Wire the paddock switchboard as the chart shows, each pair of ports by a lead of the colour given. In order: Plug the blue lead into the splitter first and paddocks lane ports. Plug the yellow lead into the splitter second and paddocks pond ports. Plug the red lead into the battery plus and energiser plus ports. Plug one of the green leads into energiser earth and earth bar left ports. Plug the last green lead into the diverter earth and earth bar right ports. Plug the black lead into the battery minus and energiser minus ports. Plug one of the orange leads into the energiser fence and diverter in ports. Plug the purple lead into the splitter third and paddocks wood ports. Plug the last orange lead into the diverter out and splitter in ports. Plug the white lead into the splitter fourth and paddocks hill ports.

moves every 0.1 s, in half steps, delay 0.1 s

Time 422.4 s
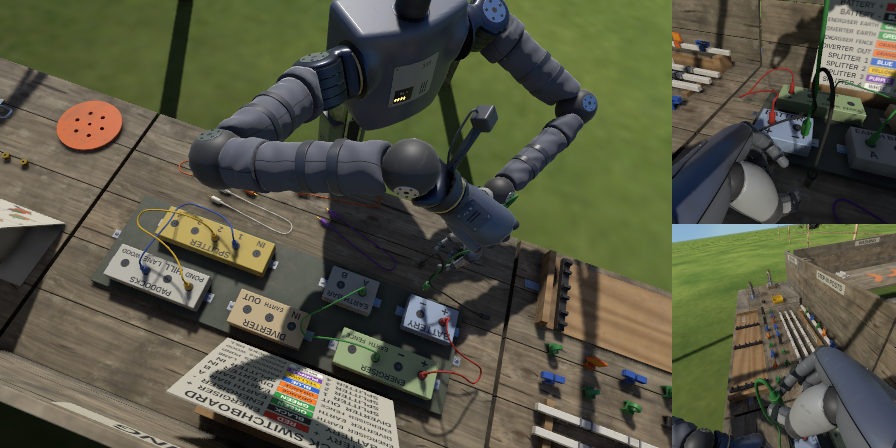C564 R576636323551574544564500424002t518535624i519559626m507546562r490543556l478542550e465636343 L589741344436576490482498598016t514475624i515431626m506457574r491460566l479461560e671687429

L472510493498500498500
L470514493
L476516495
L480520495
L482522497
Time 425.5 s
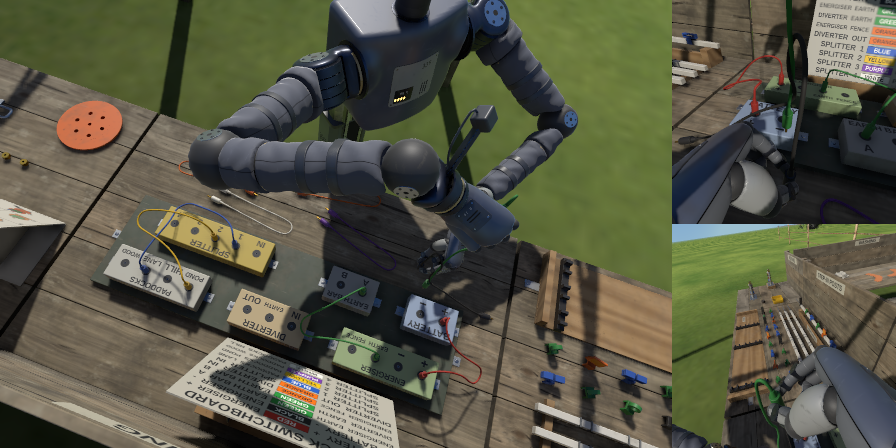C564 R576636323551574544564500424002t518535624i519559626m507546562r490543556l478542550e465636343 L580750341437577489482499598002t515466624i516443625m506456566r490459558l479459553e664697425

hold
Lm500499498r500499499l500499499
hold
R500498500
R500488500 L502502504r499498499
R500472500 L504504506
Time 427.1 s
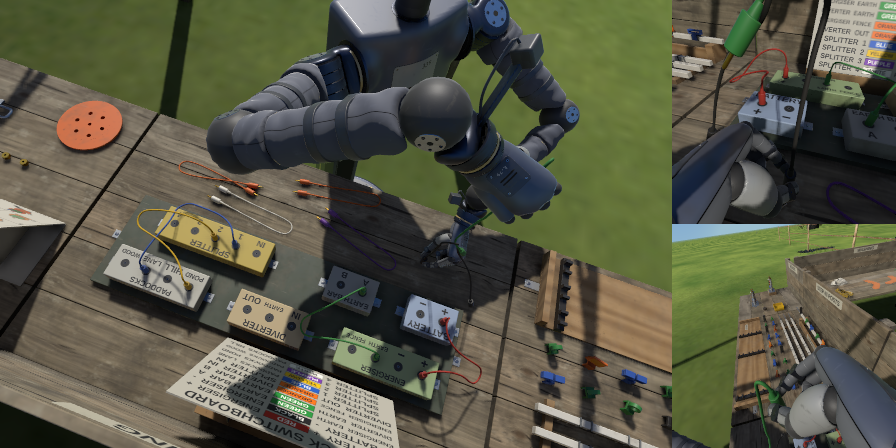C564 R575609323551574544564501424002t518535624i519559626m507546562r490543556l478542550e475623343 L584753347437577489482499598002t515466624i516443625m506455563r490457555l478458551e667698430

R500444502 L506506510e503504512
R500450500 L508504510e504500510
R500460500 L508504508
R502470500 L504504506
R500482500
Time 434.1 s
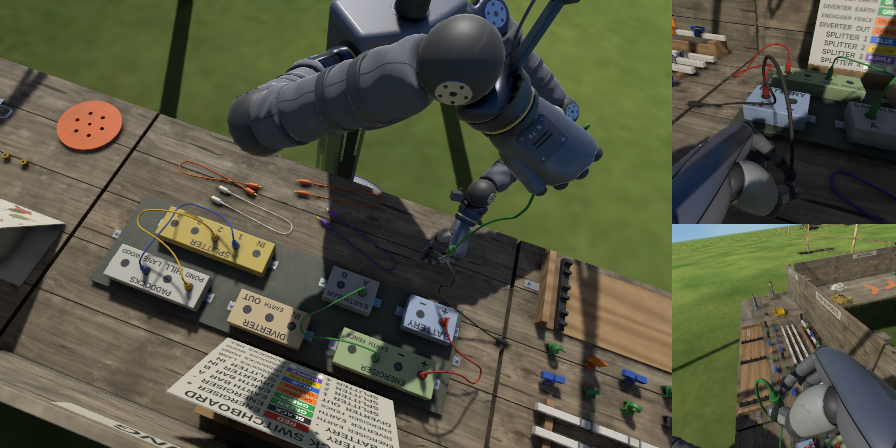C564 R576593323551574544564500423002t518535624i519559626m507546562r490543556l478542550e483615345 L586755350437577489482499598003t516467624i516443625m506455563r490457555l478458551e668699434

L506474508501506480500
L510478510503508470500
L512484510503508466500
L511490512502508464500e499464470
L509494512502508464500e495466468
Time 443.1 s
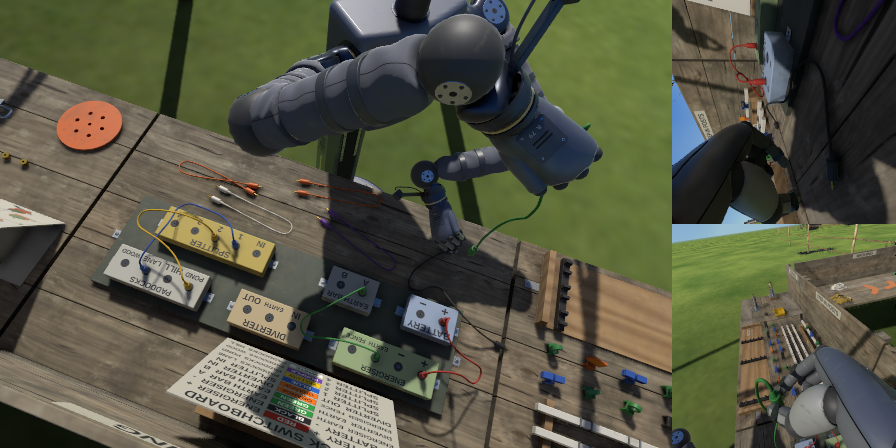C564 R576593323551574544564500423002t518535624i519559626m507546562r490543556l478542550e483615345 L605750359573567487518500598016t515476624i516432626m506457574r490460566l479461560e649694407

hold
hold
hold
hold
hold
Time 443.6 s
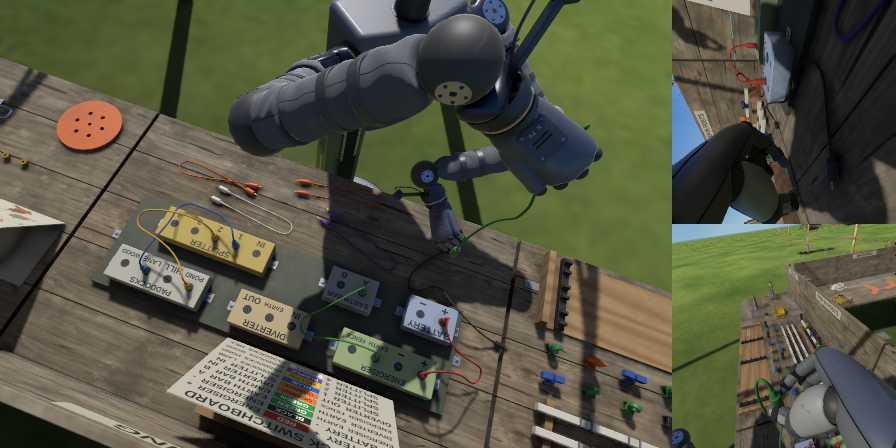C564 R576593323551574544564500423002t518535624i519559626m507546562r490543556l478542550e483615345 L605750359573567487518500598016t515476624i516432626m506457574r490460566l479461560e649694407

hold
hold
hold
hold
hold
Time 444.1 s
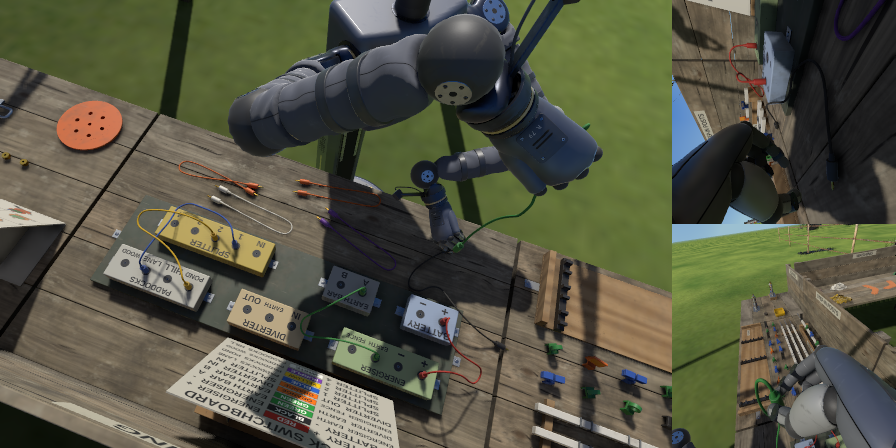C564 R576593323551574544564500423002t518535624i519559626m507546562r490543556l478542550e483615345 L605750359573567487518500598016t515476624i516432626m506457574r490460566l479461560e649694407

hold
hold
hold
hold
hold
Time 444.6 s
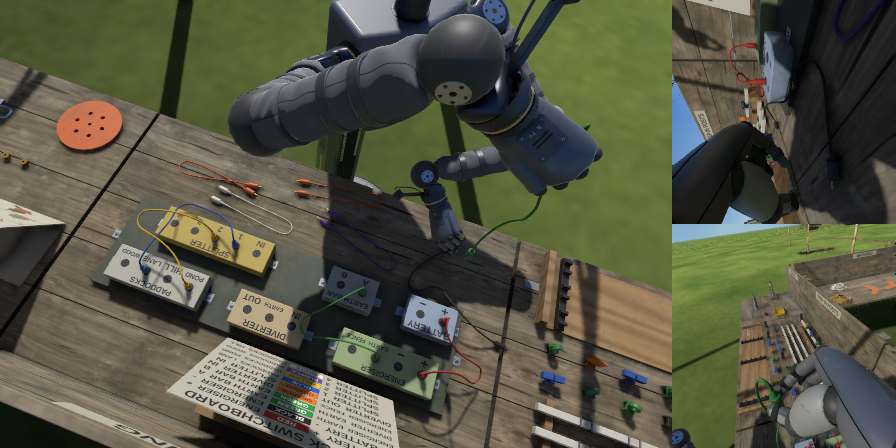C564 R576593323551574544564500423002t518535624i519559626m507546562r490543556l478542550e483615345 L605750359573567487518500598016t515476624i516432626m506457574r490460566l479461560e649694407

hold
hold
hold
hold
hold
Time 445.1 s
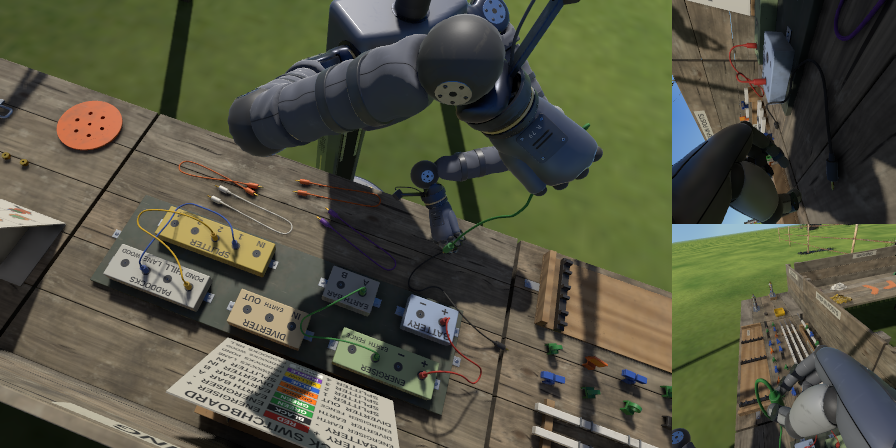C564 R576593323551574544564500423002t518535624i519559626m507546562r490543556l478542550e483615345 L605750359573567487518500598016t515476624i516432626m506457574r490460566l479461560e649694407

hold
hold
hold
hold
hold
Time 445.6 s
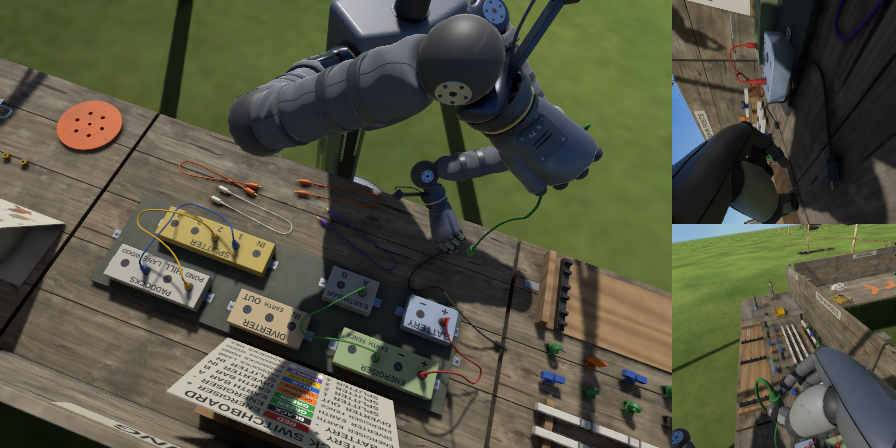C564 R576593323551574544564500423002t518535624i519559626m507546562r490543556l478542550e483615345 L605750359573567487518500598016t515476624i516432626m506457574r490460566l479461560e649694407

hold
hold
hold
hold
hold
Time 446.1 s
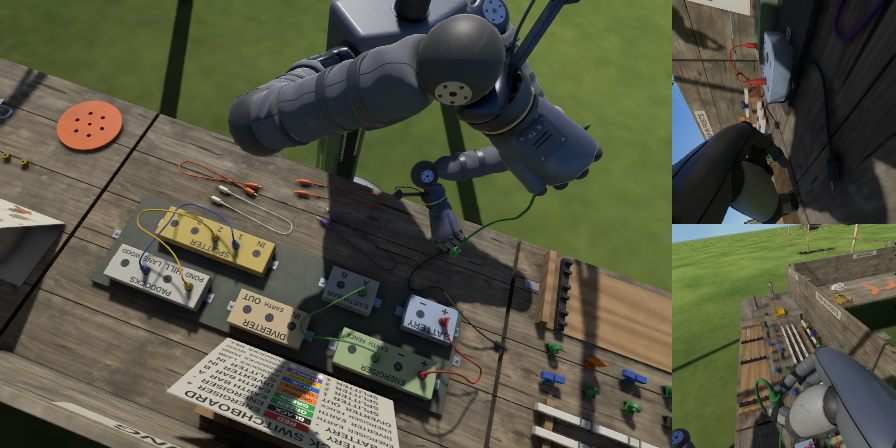C564 R576593323551574544564500423002t518535624i519559626m507546562r490543556l478542550e483615345 L605750359573567487518500598016t515476624i516432626m506457574r490460566l479461560e649694407

hold
hold
hold
hold
hold
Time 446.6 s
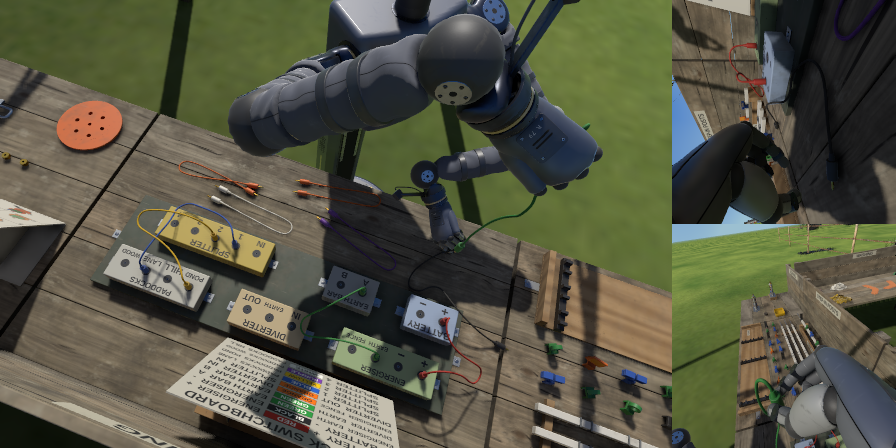C564 R576593323551574544564500423002t518535624i519559626m507546562r490543556l478542550e483615345 L605750359573567487518500598016t515476624i516432626m506457574r490460566l479461560e649694407

hold
hold
hold
hold
hold
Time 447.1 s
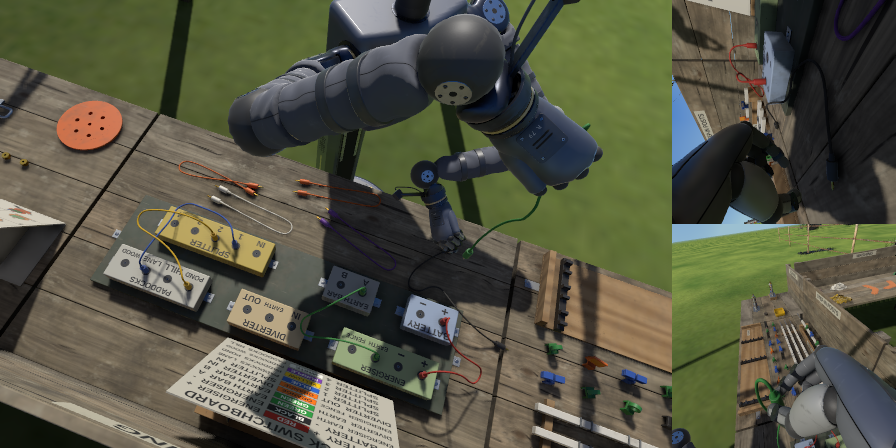C564 R576593323551574544564500423002t518535624i519559626m507546562r490543556l478542550e483615345 L605750359573567487518500598016t515476624i516432626m506457574r490460566l479461560e649694407

hold
hold
hold
hold
hold
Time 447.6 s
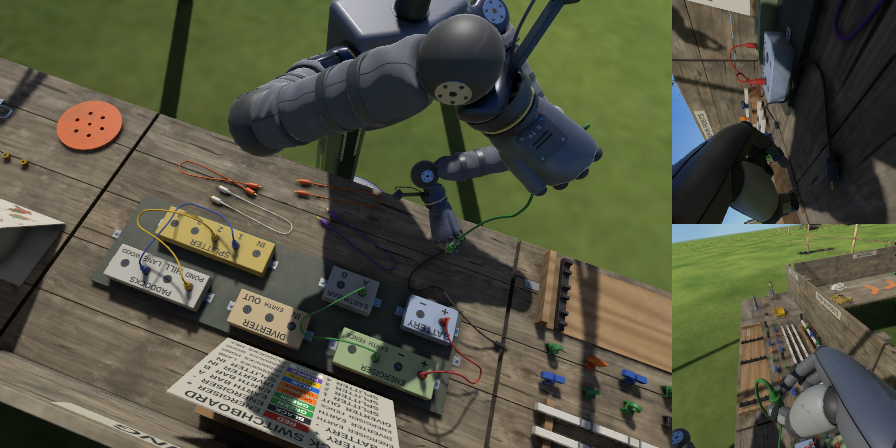C564 R576593323551574544564500423002t518535624i519559626m507546562r490543556l478542550e483615345 L605750359573567487518500598016t515476624i516432626m506457574r490460566l479461560e649694407

hold
hold
hold
hold
hold
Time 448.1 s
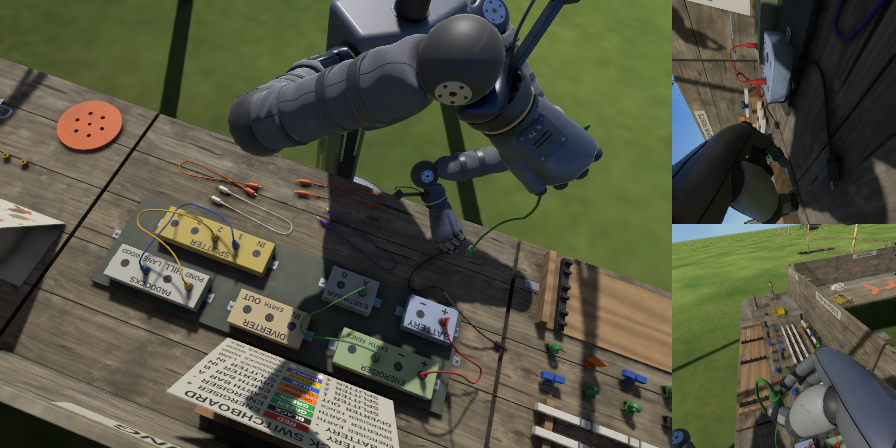C564 R576593323551574544564500423002t518535624i519559626m507546562r490543556l478542550e483615345 L605750359573567487518500598016t515476624i516432626m506457574r490460566l479461560e649694407

hold
hold
hold
hold
hold
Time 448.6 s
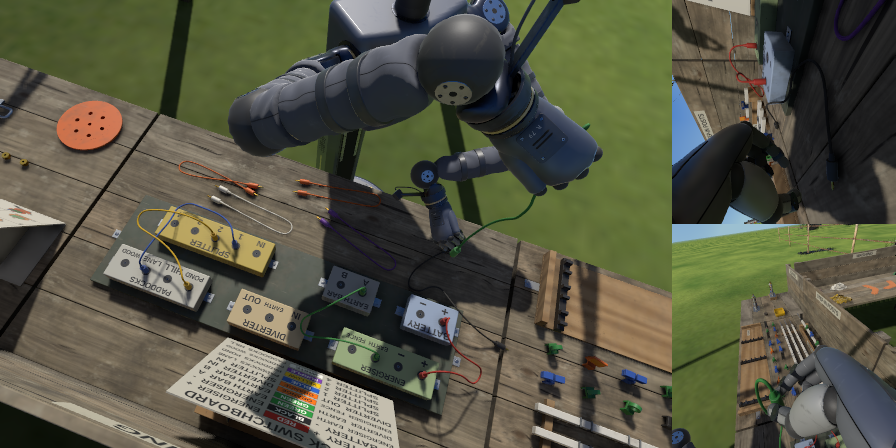C564 R576593323551574544564500423002t518535624i519559626m507546562r490543556l478542550e483615345 L605750359573567487518500598016t515476624i516432626m506457574r490460566l479461560e649694407

hold
hold
hold
hold
hold
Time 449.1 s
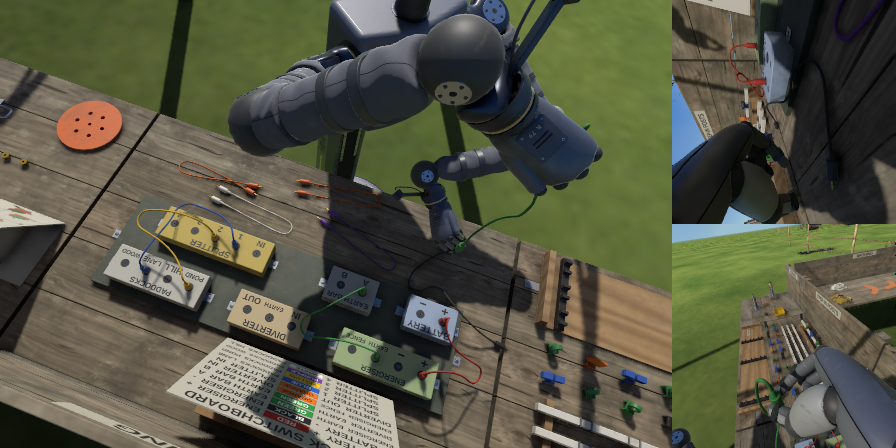C564 R576593323551574544564500423002t518535624i519559626m507546562r490543556l478542550e483615345 L605750359573567487518500598016t515476624i516432626m506457574r490460566l479461560e649694407

hold
hold
hold
hold
hold
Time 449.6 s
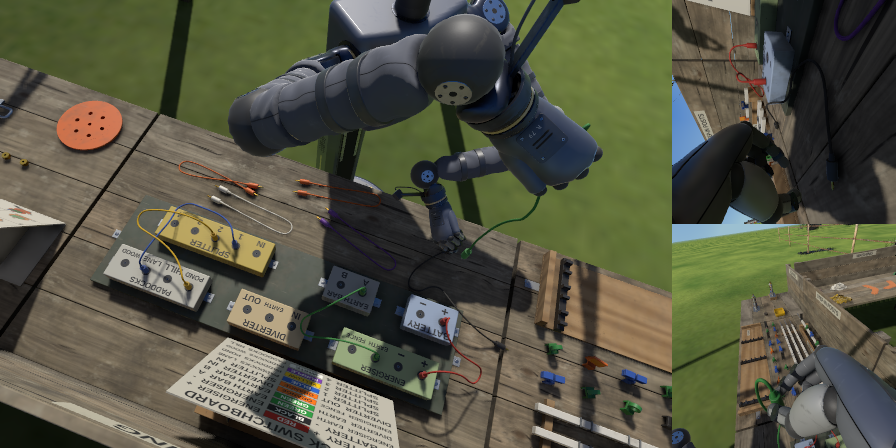C564 R576593323551574544564500423002t518535624i519559626m507546562r490543556l478542550e483615345 L605750359573567487518500598016t515476624i516432626m506457574r490460566l479461560e649694407

hold
hold
hold
hold
hold
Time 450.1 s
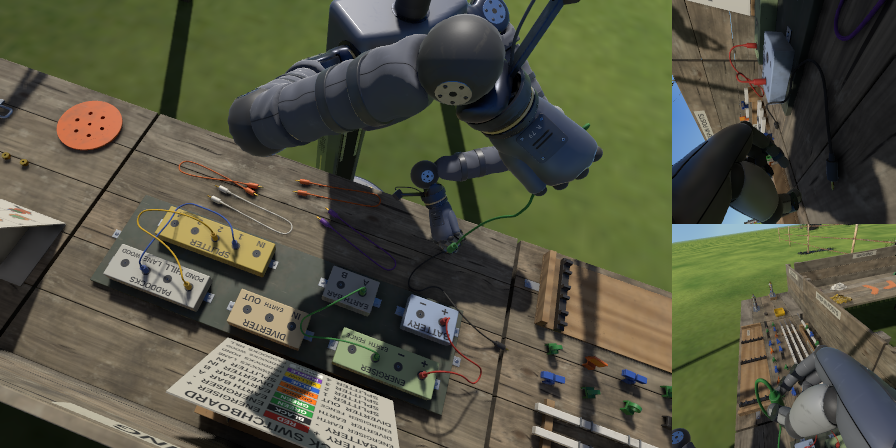C564 R576593323551574544564500423002t518535624i519559626m507546562r490543556l478542550e483615345 L605750359573567487518500598016t515476624i516432626m506457574r490460566l479461560e649694407

hold
hold
hold
hold
hold
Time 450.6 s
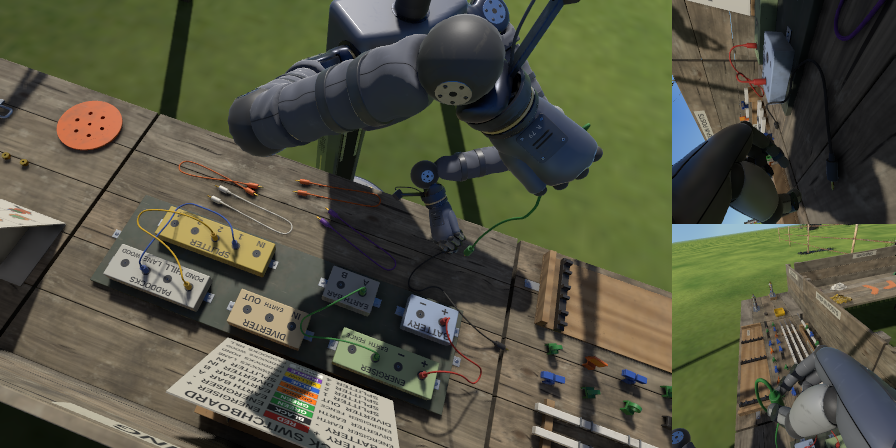C564 R576593323551574544564500423002t518535624i519559626m507546562r490543556l478542550e483615345 L605750359573567487518500598016t515476624i516432626m506457574r490460566l479461560e649694407

hold
hold
hold
R498502500498498500500 L500496502502500508500
R496508500496496500500 L500492502503502518500
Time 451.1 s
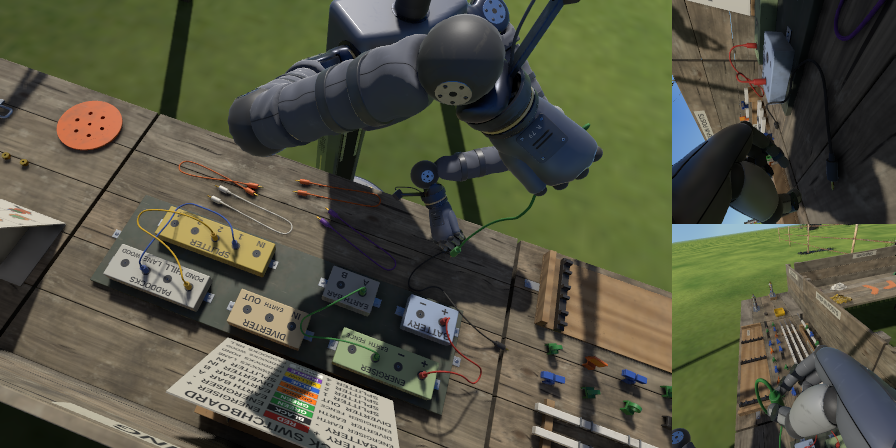C564 R576593323551574544564500423002t518535624i519559626m507546562r490543556l478542550e483615345 L605750359573567487518500598016t515476624i516432626m506457574r490460566l479461560e649694407

R492522500496494500500 L502488502505502526500
R490536500496492500500 L502486504507504532500
R486548501494490498500e466530493 L500486504506504536500e547482536
R484552503494488498500e462532494 L500486502506504536500
R484558507496488500500t503516495i500482493 L500484502507504534500
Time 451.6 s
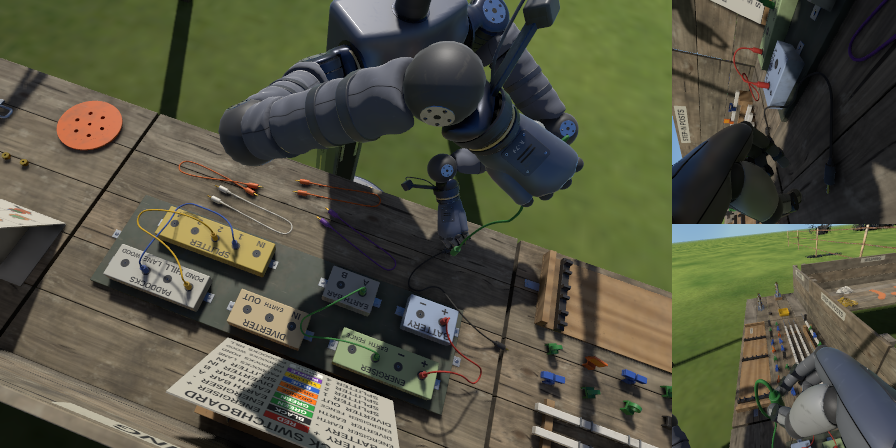C564 R573601323549575543569497428002t518535624i519559626m507546562r490543556l478542550e478620344 L604748360554584489520500598016t515476624i516432626m506457574r490460566l479461560e659691414

R486560511496488500500t501510497i499488496 L502486504509504534500
R489560514496488500500t501512497 L502488504508504536500
R489560516496488500500i501489496 L502488502508504536500
R489562520496488498500t500513496 L502488502509504534500
R489564522498488498500e466534507 L502488502509504534500
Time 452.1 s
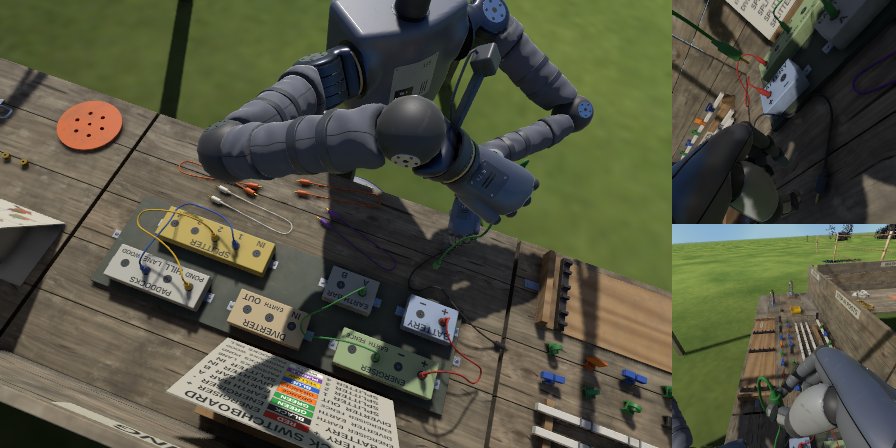C564 R569617326544577546577494436003t519534625i516559626m507545562r490543556l478542550e469631342 L603744361523597494524500597016t515476624i516432626m506457574r490460566l479461560e669688425

R489564524500488500500 L502488500509504534500
R491562528500488500500t499511496i502488496 L502488500509504534500
R495564532500488500500 L502490500509504534500
R497564534500488500500 L502492500511504534500
R496564536502486502500 L502492500511504534500e513486523
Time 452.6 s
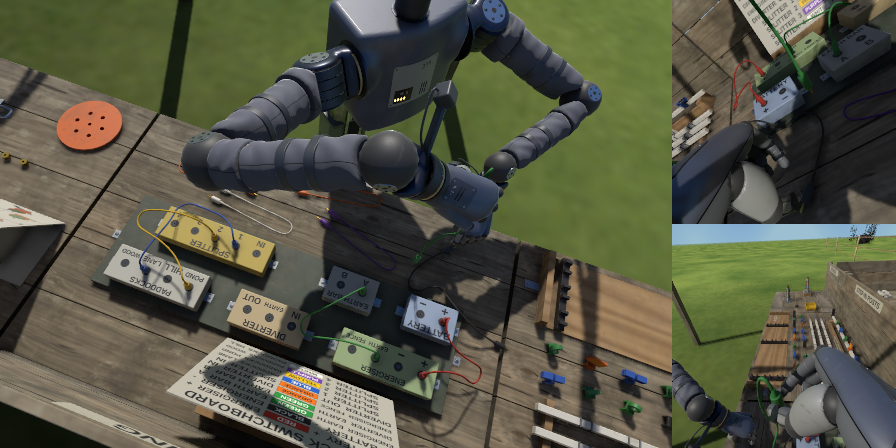C564 R567635333540577549583492445003t518534625i516559626m507546562r490543556l478542550e461640344 L602741361492600502527500596016t515476624i516432626m506457574r490460566l479461560e675685435

R496562540502486502500 L502492500511504534500e513484521
R498562544504488502500 L500494500511504534500
R500562546504488502500 L502496498511502534500
R502562548504486502500t499512496 L502496498511502534500
R502560550506486502500 L502498498511504534500
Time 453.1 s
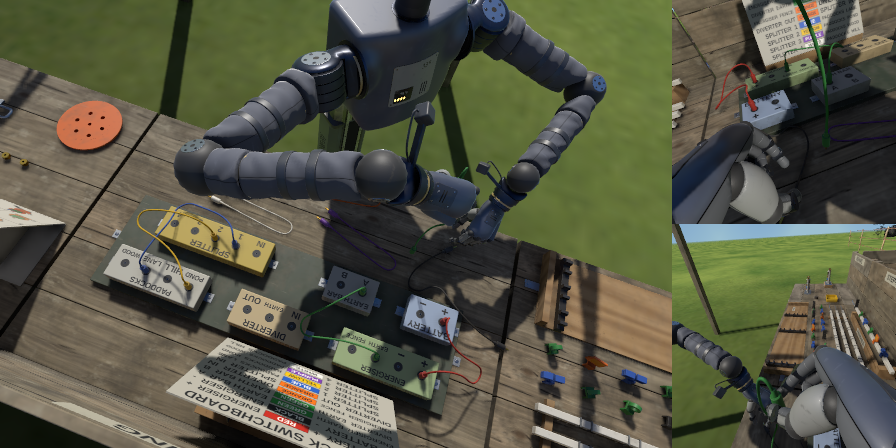C564 R566652345532577556589494455003t518534624i516559626m507546562r490543556l478542550e456647346 L601739361461591513531500595016t515476624i516432626m506457574r490460566l479461560e678683440

R504554548506488504500 L500502498511504532500
R506548546506490504500e500502500 L500504498511504528500
R506542538506492502500 L500506500507502520500
R503532530504494502500 L500506500503500512500
R501518516 L498504500
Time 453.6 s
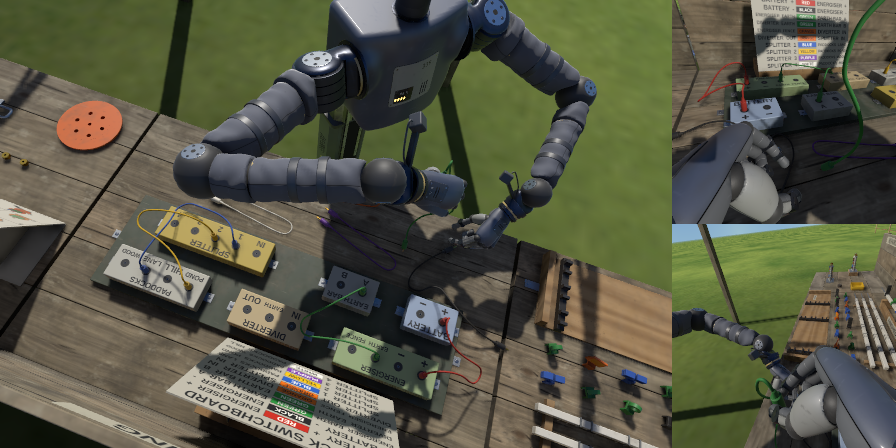C564 R567666358524574562594499465003t516535624i516559626m507546562r490543556l478542550e455650346 L601739361439576522533500594016t515476624i516432626m506457574r490460566l479461560e676690442

hold
hold
Rt499512497
hold
hold
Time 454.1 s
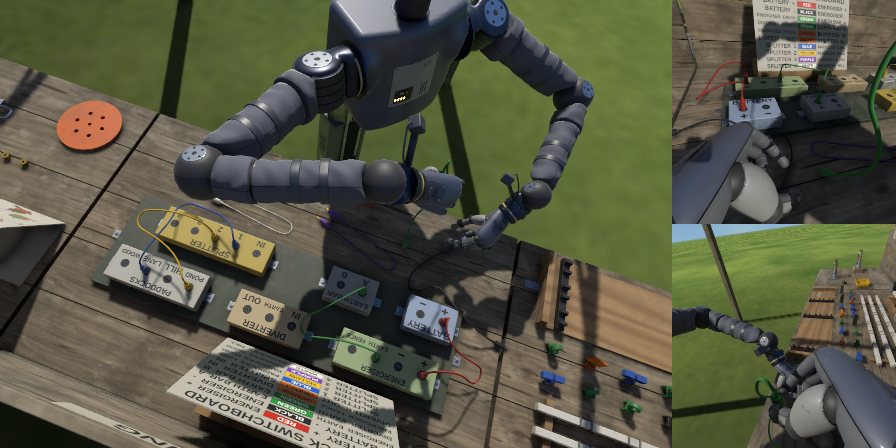C564 R567668360523574563594500466003t516534624i516559626m507546562r490543556l478542550e455651346 L600740361437575522533500594016t515476624i516432626m506457574r490460566l479461560e676691443

hold
hold
hold
hold
R500500502 L490506504492504502500
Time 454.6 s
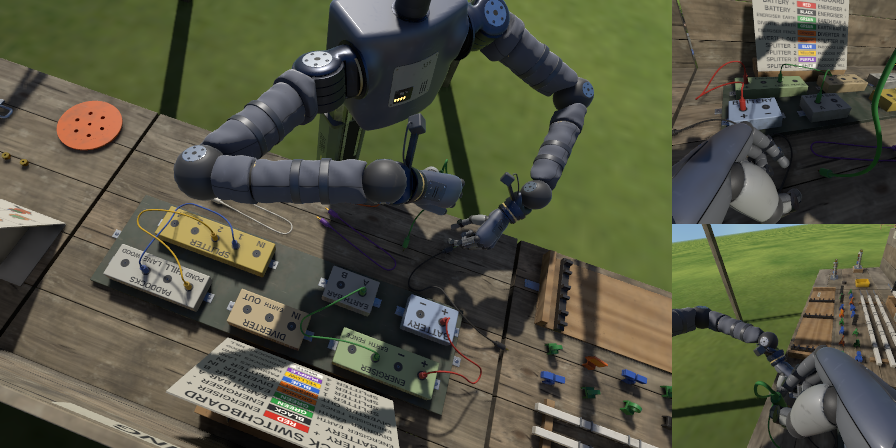C564 R567668359523574563594500466003t515534625i516559626m507546562r490543556l478542550e455651346 L600740361437575522533500594016t515476624i516432626m506457574r490460566l479461560e676691443

L480514505484510501500
L470520507476512503500
L466522507470514503500
L462526510468516503500
L464526508468516503500
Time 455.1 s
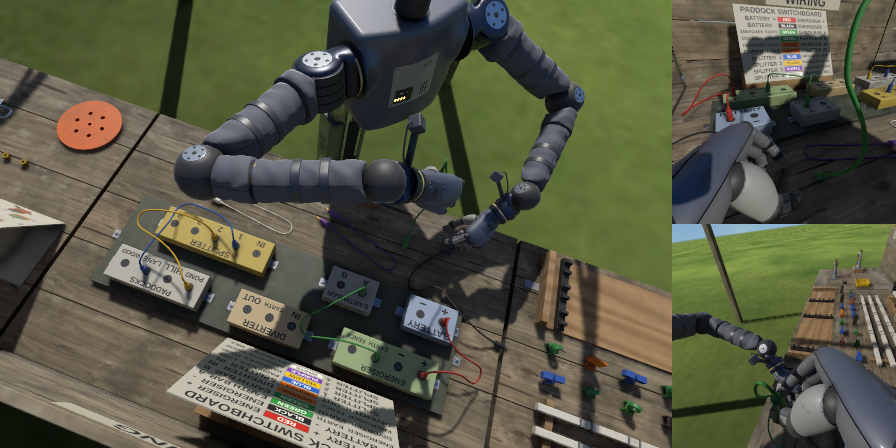C564 R567668360523574563594500466003t515534625i516559626m507546562r490543556l478542550e455651346 L595744362437577515541516590016t515476624i516432626m506457574r490460566l479461560e673698444

L466526509468516505500
L466524509468516505500
L468524507468514503500
L470522505468514503500
L474522505470516503500
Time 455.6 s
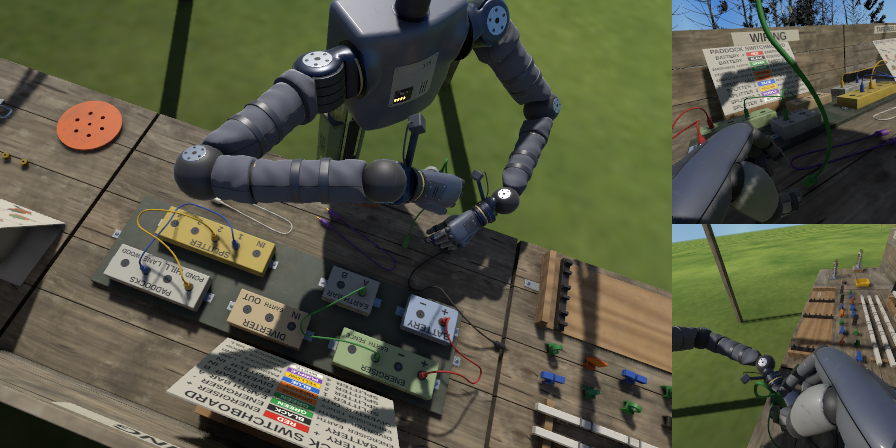C564 R567668360523574563594500466003t515534625i516559626m507546562r490543556l478542550e455651346 L585751364436577501553543574016t515476624i516432626m506457574r490460566l479461560e665711449

L476522505474514503500e470534505
Rt502512496 L476522503482508501500
L478522501490504500500
L478522499
L480522497
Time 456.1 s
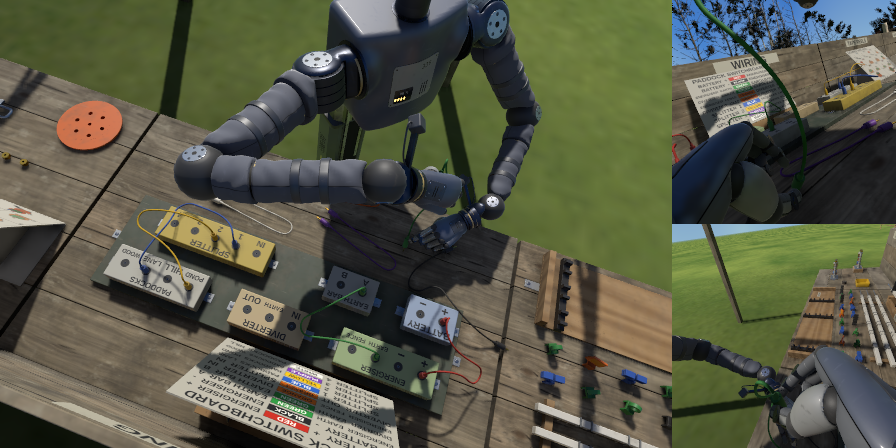C564 R567668360523574563594500466003t515535625i516559626m507546562r490543556l478542550e455651346 L578756364435575492558557558016t515476624i516432626m506457574r490460566l479461560e657720450

L482518497
L490512498
L496506500
hold
hold
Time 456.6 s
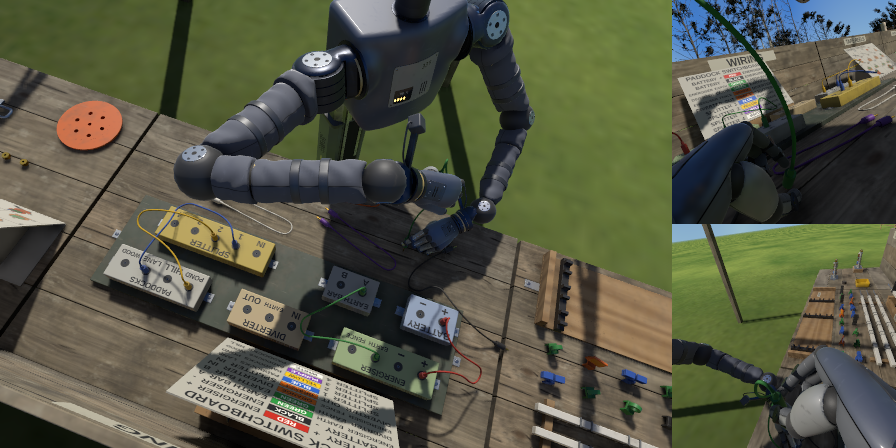C564 R567668360523574563594500466003t515534625i516559626m507546562r490543556l478542550e455651346 L575761364435575492558557558016t515476624i516432626m506457574r490460566l479461560e654723449

Lt500497500i499505500
L500500500t500496500i500505500
Li500506500
Lt500496501i501506500
Lt500497500i500506500
Lt500496500i501506500
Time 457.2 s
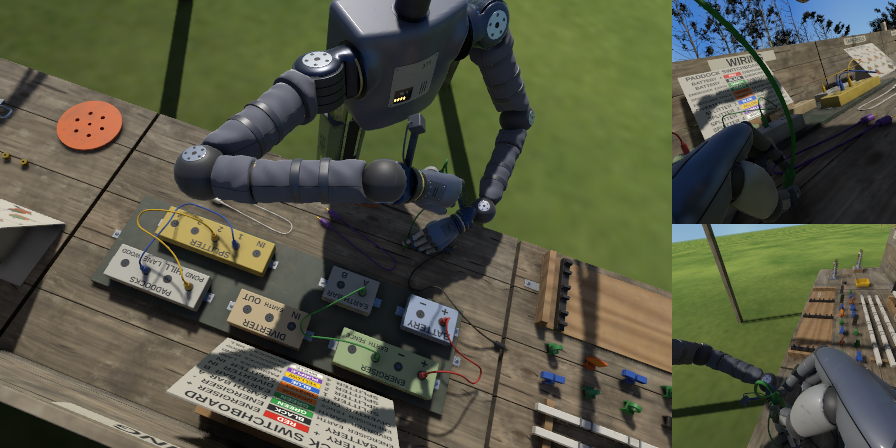C564 R567668360523574563594500466003t515534625i516559626m507546562r490543556l478542550e455651346 L575761364435575492558557558009t515471624i516438626m506457574r490460566l479461560e654723449

Lt500495500i501506500
Lt500499500i500502499
Lt501491497i501510496m500500499r500500499l500500499
Lt502483494i503518493m500500497r500500497l500500497
Lt502477491i504522490l501500497
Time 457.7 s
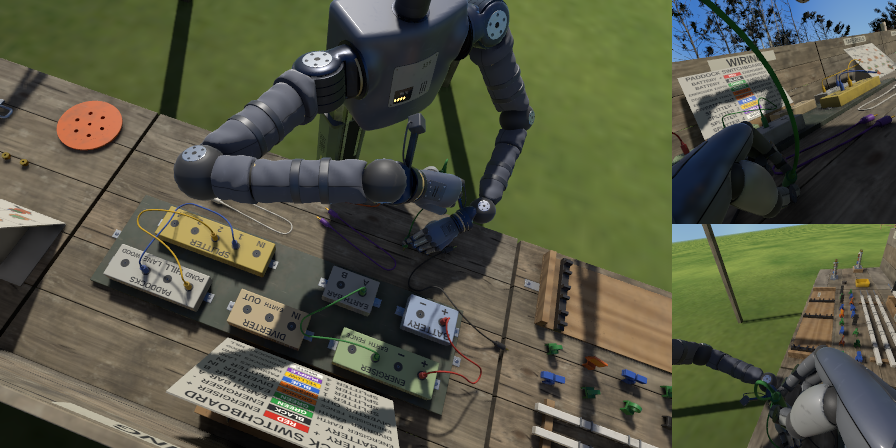C564 R567668360523574563594500466003t515534625i516559626m507546562r490543556l478542550e455651346 L575761364435575492558557558004t515469625i516443626m506457574r490460566l479461560e654723449

L500494500m500500497r500500497
L500486500t502478492i503522490m500500497r500500497l501499497
L500476500m500500497
L500474500t503478492m500500497r500500497l500500498
L500482502m500500497r500499497l500500498
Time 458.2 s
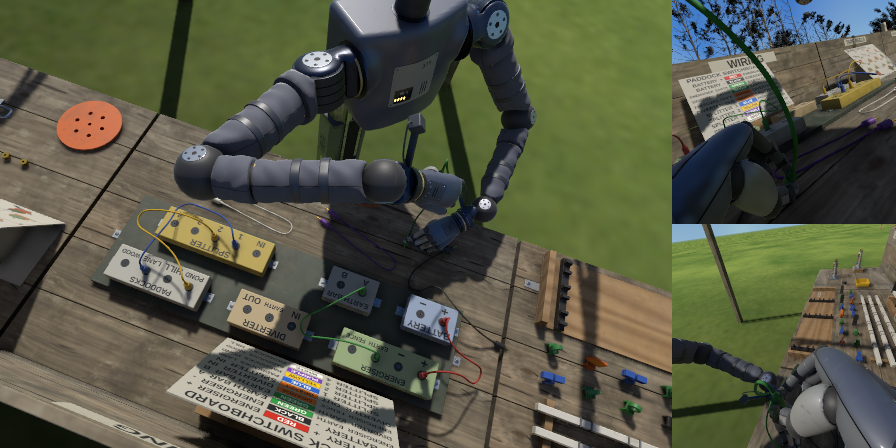C564 R567668360523574563594500466003t515534625i516559626m507546562r490543556l478542550e455651346 L575758363435575492558557558002t515468624i518444625m506457569r490460561l479460555e655722449

hold
Lt504478492m500500497r500499497l500499498
hold
R498498498
R487488483498500492500 Lm500499498r500499499l500499499
